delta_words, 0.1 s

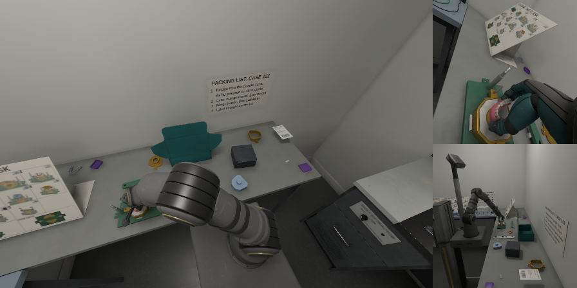R -354 644 217, -2 100 -5, -90 0 45, 44, tips 12 11 105, 18 66 105, 3 68 105. Base. Camera 705, 0 74 67, 100 0 0

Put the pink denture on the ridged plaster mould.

R right 1 down 2 tipnear 2 close 15t500511499i499495499m501495499 B500500500
